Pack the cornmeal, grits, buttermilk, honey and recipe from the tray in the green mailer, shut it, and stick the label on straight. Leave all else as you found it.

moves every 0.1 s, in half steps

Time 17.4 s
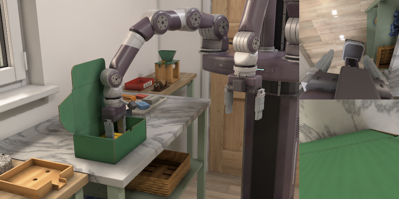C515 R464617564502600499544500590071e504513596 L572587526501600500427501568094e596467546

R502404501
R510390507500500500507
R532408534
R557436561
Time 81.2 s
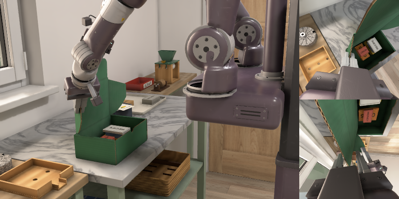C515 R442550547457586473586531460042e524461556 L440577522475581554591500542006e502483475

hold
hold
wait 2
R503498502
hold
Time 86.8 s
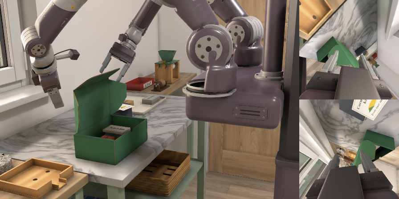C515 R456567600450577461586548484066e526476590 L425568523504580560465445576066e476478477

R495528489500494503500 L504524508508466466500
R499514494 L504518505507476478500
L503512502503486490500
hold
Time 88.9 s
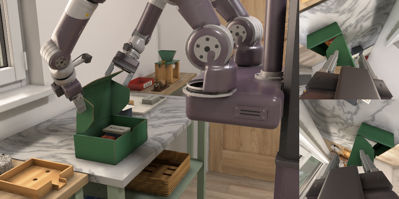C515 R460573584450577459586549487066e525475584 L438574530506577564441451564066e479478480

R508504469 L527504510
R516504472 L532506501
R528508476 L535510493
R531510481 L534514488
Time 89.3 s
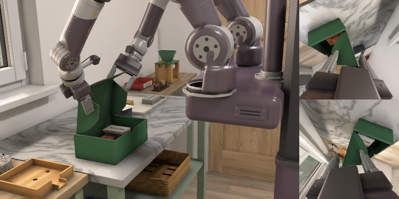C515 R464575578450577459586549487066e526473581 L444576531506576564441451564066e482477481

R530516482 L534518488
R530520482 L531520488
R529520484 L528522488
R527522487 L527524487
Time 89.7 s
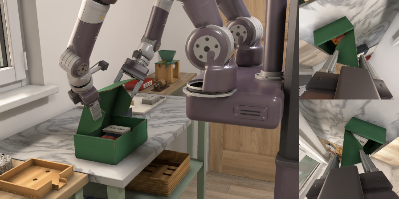C515 R470579575450576459586550487066e527474581 L450580528506576565441450564067e483478480

R525528489 L527528487498500499500
R523530489 L523530489
R520530490 L520532490
R519530491 L518532493
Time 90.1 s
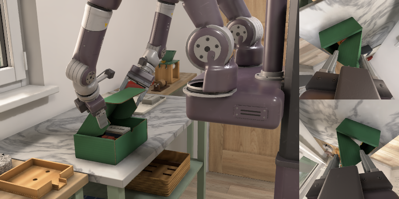C515 R474586573450576459586550487066e526478582 L455586526506576565441450564067e483481480

R515528493 L515530493
R508516496 L511518495
R504504498 L504506498
hold
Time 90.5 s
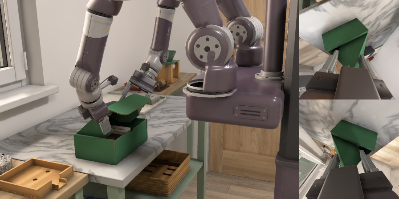C515 R476590572450576459586549487066e525481583 L457590525506576565441451564067e482484480

hold
hold
R504498505 L496484482497498500500
R506498512 L491466461497496500494
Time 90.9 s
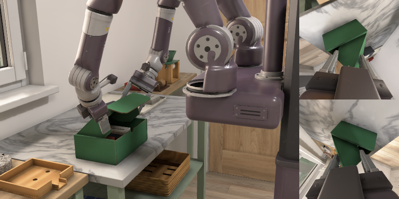C515 R476590573450576459586550487066e526481583 L456588523505577564440451564066e482483479

L491444441497496500500
L491428431496494499500
L492418427494494501500
L497420436494494501500
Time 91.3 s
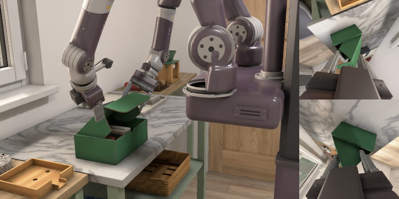C515 R477590574450576459586550487066e526481584 L454573508502579562438453562061e488471470

L515436479493494500500
R503500500 L538462533492492497500
L552482571493492500500
L558498587496494499500
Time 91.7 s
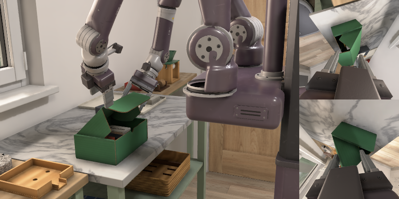C515 R477590574450576459586550487066e526481584 L462567516499582557434456561061e499462472

L560504591496494499500
L560504591496494499500
L558502590496494499500
L553504583497496500500
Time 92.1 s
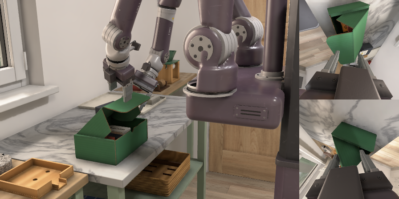C515 R477590574450576459586550487066e526481584 L474568536496584553431459560061e507461482

L540512567498496499500
L524520545
L508526523500498500500
R500496503501500498470 L497530508
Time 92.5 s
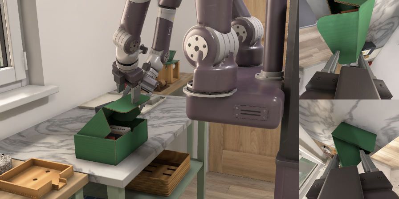C515 R477590574450576459586549487066e526481584 L478573545496585552430460559061e508465489

R490488520 L497518500
R474482538504504495500
R443496545508512486500 L500498500
R409508547514518478500
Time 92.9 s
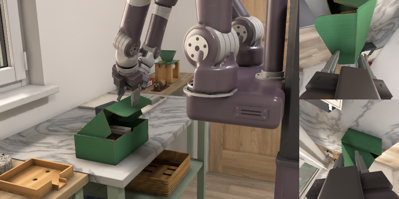C515 R468588582454581465589543484036e524480585 L478575545495585553430460559061e507467489

R391516544516520472500
R388518537517522470500
R396522506520524470500
R408524470522524469500
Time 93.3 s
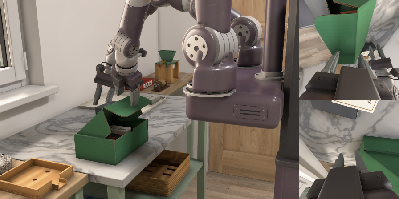C515 R445594587471594482593524474036e510489579 L477575545496585553430460559060e507467489

R434526432520524473500
R455528405518522476500
R467526396517518477500
R474524404514516481500
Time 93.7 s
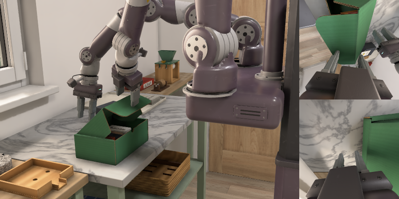C515 R435599567488599497592510462036e499501563 L478575545496585553430460559060e507467489

R486522431509512487500
R502518457506508492500 L503502500
R515516476 L502512497
R519514487 L501522496
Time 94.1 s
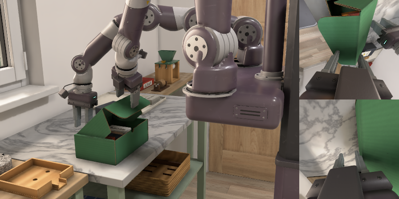C515 R436604559493600501590507458036e497508554 L477577544496585553430460559060e507468489

R515508493 L494526501
L484524508
L480522510
L480522510
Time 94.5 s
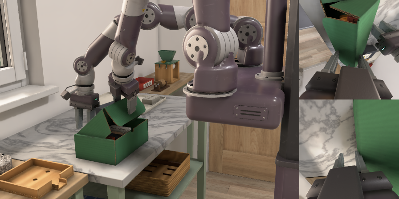C515 R437605558493600501590507458036e497507554 L474582546496585553430460559061e503473492

L484524508
L489524505
L493514502502500501497
hold
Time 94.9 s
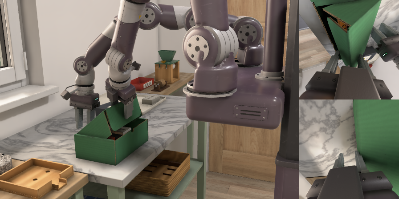C515 R437605558493600501590507458036e497507554 L472586547496584553430460559058e501477494

hold
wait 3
L503512500499500502503
L504524498
L507528498
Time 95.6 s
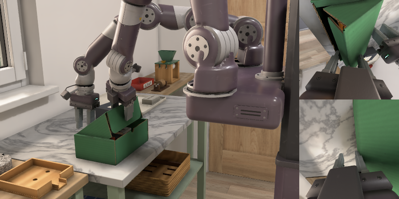C515 R437605558493600501590507458036e497507554 L472589546495585553430459559058e501479494

L510528497
L511528495
L511524495
L507512498498500499497
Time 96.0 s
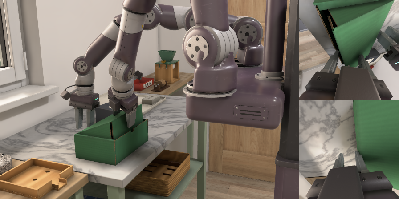C515 R437605558493600501590507458036e497507554 L474594546495584553430459559062e501484494

L506506499498500499515
hold
hold
hold
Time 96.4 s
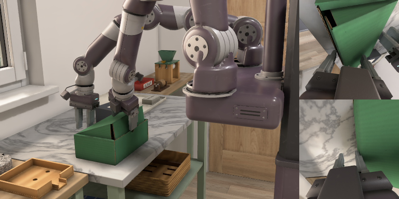C515 R436605558493600501590507458036e497507554 L474595546496585553430460559077e501484494

R499496502499500502494 L506498499501500498515
R480486510501498513500 L515502496500494490500
R462476524502498524500 L522506494500486480500
R473468557505502534500 L522512497500480473500
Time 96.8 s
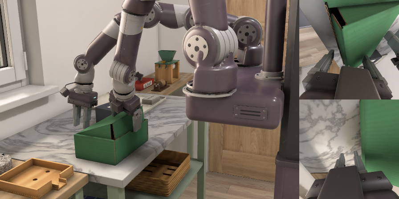C515 R432602561484599501590515459030e498505555 L476596545499585553424465555092e499484495

R498464590508508540500 L519514501500478470500
R526466606510510544500 L516520502498484479500
R548470607514510545500 L513524499498490489500
R566470606517512547500 L510524497
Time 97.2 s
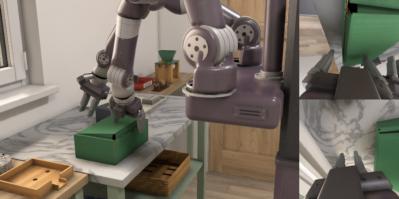C515 R436596582455588510578545456030e505490565 L479599546506585553414478546092e496486498

R580468608523514549500 L505522496
R591464606529516548500 L504516498
R600464593531518545500 L502506497
R612474564528512540500 L502484497
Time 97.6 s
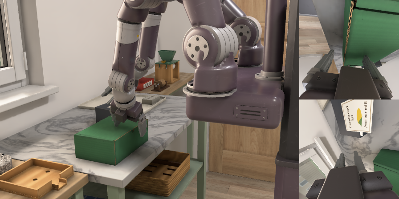C515 R455588603429563531551576460030e514485577 L479602545506585553414478545092e495489498

R621490531523504537500 L501458498498500499460
R607512514521496535500 L496448502499506502460
R582534510521490533500 L489452505496516505460
R551544515522490528500 L482466507491532509484
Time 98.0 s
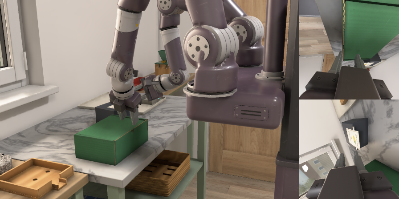C515 R478590609416538538530592475030e520500592 L478593546508585551417477550037e496481497

R526540519519492521500 L480480510488546513500
R512526514512494511500 L479488509485554517500
L474490508484556518500
R503500500502500501500 L474490508484556518500
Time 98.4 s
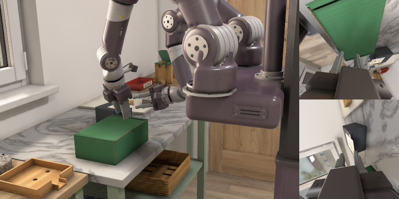C515 R481596612411526537522596485030e524514599 L473590548514592537444476579036e492477503

L474490508486556519500
L472492507486556519500
L470492508484556518500
L471492509484556518500
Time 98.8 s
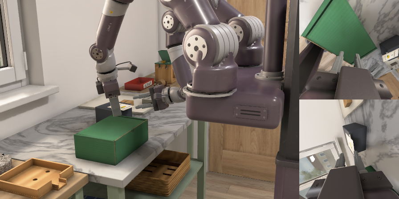C515 R481596612411526538521597485030e524514599 L466588550514597520485482597036e490478508

L470492508486556519500
L470490508486556519500
L470490508486552519500
L475492507488544516500
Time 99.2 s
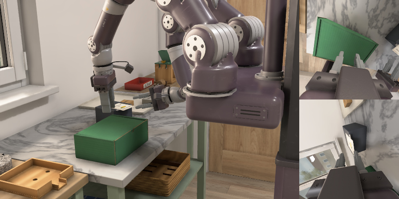C515 R481596612411526537521597485030e524514599 L459587552505600505527494596036e490481512

L482494504492532511500
L492496501495518506500
hold
L501498498
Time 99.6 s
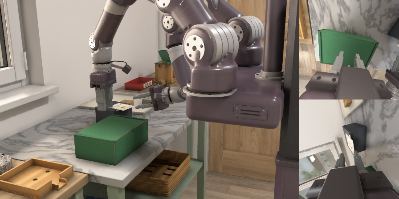C515 R481596612411526537521597485030e524514599 L456586553500600500542500591036e491482514

L500498497500500500500
hold
hold
R492510501
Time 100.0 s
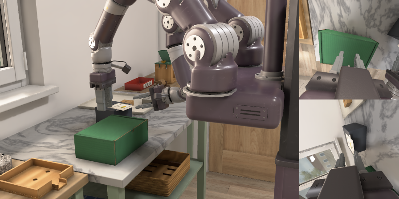C515 R481596612411526537521597485030e524514599 L456586553500600500542500591036e491482514

R481526509500502500500
R475526511
R475516511
R475506511
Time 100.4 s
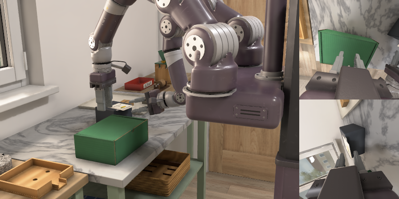C515 R476601615411525538521597485030e521519598 L456586553500600500542500591036e491482514

R476502509
R484500505
hold
hold
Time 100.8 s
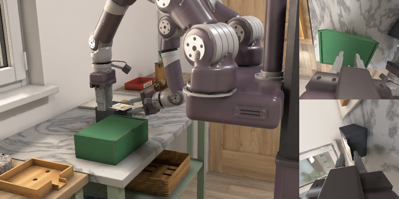C515 R472602616411526538521596485030e520519597 L456586553500600500542500591036e491482514

R501496498502500501470
hold
R500498497
hold
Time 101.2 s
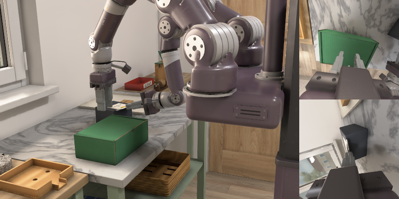C515 R472602616411525538521597485000e520519597 L456586553500600500542500591036e491482514

R500498497
hold
hold
hold
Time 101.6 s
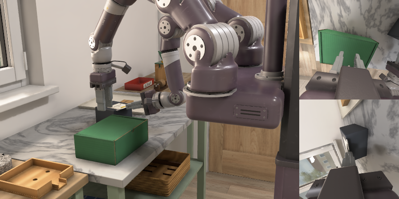C515 R472602616411525539521597485000e520519597 L456586553500600500542500591036e491482514

R510480490
R519460481
R522452467
R513454452500498500500
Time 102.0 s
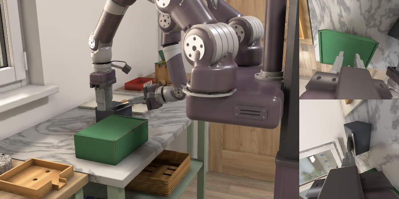C515 R475594612411525538521597485000e520513596 L456586553500600500542500591036e491482514

R497462426500494500500
R484472404500492500500
R479480390502490501500
R479482386502490501500
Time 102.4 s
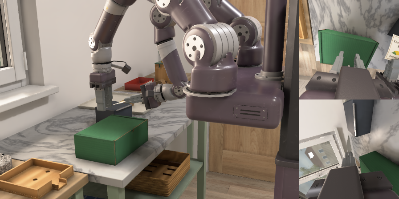C515 R472589591409525533522597486000e512508580 L456586553500600500542500591036e491482514

R485486385502490501500
R491490384500490500500
R493496384500490500500
R495500385502490501500
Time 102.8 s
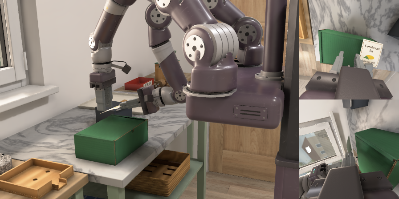C515 R469588566407525526523597488000e507507554 L456586553500600500542500591036e491482514

R496502393502490501500
R498502407500490500500
R500504436
R500506466
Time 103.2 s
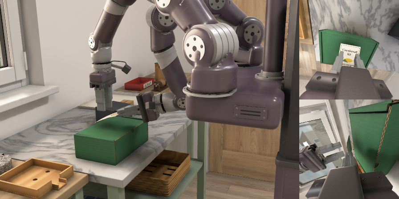C515 R468589548406525522523597489000e508507532 L456586552500600500542500591036e491482514

R501504486500498500500
hold
hold
hold
R508504493500502500500 L501516498
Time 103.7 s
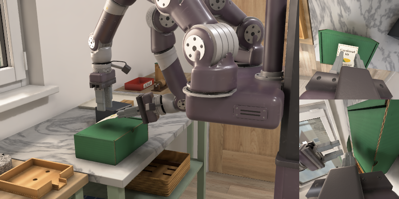C515 R468589547406525521523597489000e509508530 L456586553500600500542500591036e491482514

R511512488500504500500 L500538497500502500500
R508518489 L496550495498504499500
R504522495 L496552495
R503524500 L498542496500502500500
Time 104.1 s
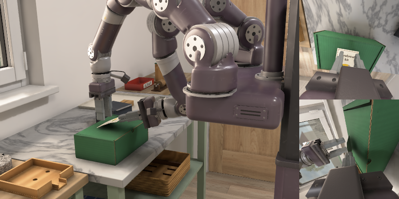C515 R470593545406525523523597489000e509512526 L455596552501600499544500590036e488489517

R502520501 L501530498
R503510500 L501518498
L501514498
hold
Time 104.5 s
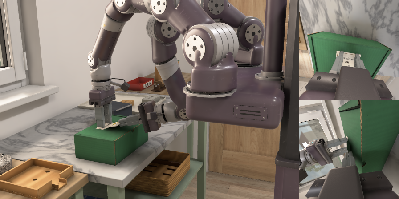C515 R470596546406525523523597489000e509515526 L455601552501600499544500590036e487492518

L503504500
hold
hold
R503500500500500500515 L503506500
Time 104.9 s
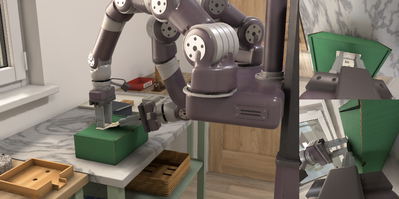C515 R470596546406525523523597489000e509515527 L455601552501600499544500590036e487492518

R504498498
R512494497
R524492495
R528492496
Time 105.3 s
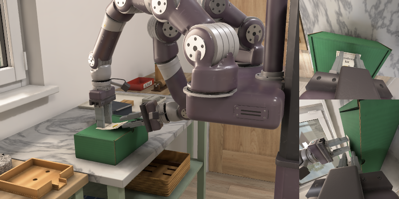C515 R472595545406526523524597489015e510515525 L455601552501600499544500590036e487492518

R527490497
R525486521
R523482549
R524476579 L503496500
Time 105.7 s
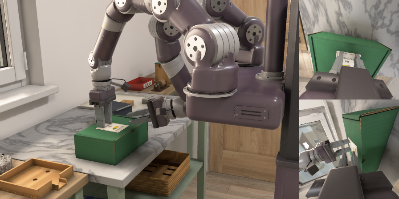C515 R478593549406526523524596489015e510514529 L455601552501600499544500590036e487493518

R524470599 L504488498
R521468610499500502500 L518488493
R517468612499500502535 L533492485
R517470612 L539496481
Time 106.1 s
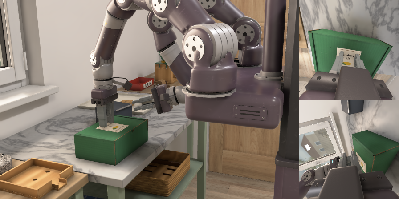C515 R482587573406526523524596488027e510509565 L458599550501600500544500590036e489489517

R519474606 L532500484
R516480583 L517508490
R510486557 L506518495
R506492526 L501514496
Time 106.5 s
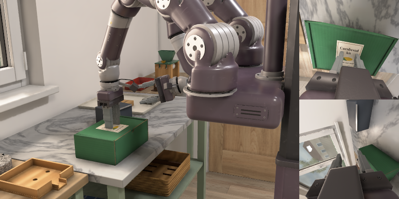C515 R485582591406525523523597489050e524503591 L463601548501600500544500590036e490488517

R502496507 L501506496
L501496496
L504488495
R500498497 L515486489
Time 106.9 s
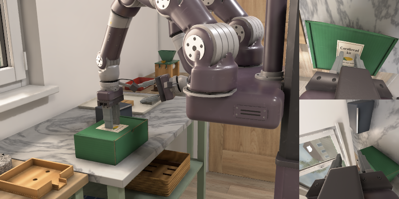C515 R485582593406525523523597489050e525502593 L463600548501600499544500590036e490488516

L530492482
L534496480
L529500484
L517510490
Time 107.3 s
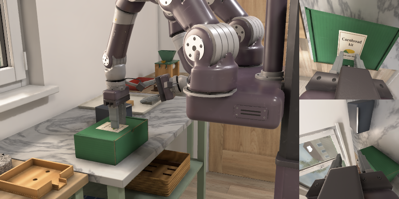C515 R485582593406525523523597489050e525502592 L469600545501600500545500590036e493484515

L506518495
L501514498
L501506498
hold
